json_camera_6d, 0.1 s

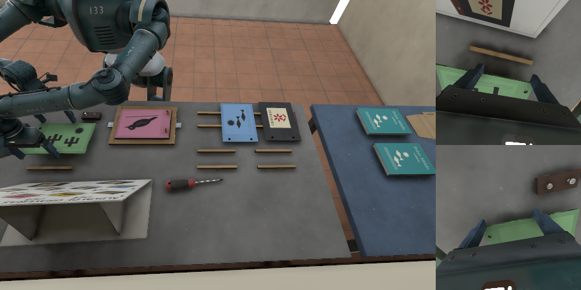R -616 -98 805, -7 58 81, 100 -1 10, 100. L -608 34 709, -7 59 81, -100 1 -9, 100. Base. Camera 1583, 7 -52 -85
{"right": {"position": [-0.616, -0.098, 0.805], "rotation": [-0.061, -0.814, 0.578, 0.995, -0.007, 0.095], "gripper": 0.100}, "left": {"position": [-0.608, 0.034, 0.709], "rotation": [0.063, 0.810, -0.583, -0.996, 0.012, -0.092], "gripper": 0.100}, "base": [0.000, 0.000, 0.000]}

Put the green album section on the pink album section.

{"right": {"position": [-0.616, -0.111, 0.775], "rotation": [-0.076, -0.832, 0.550, 0.994, -0.021, 0.105], "gripper": 0.100}, "left": {"position": [-0.607, 0.017, 0.694], "rotation": [0.074, 0.853, -0.516, -0.995, 0.026, -0.100], "gripper": 0.100}, "base": [0.000, 0.000, 0.000]}
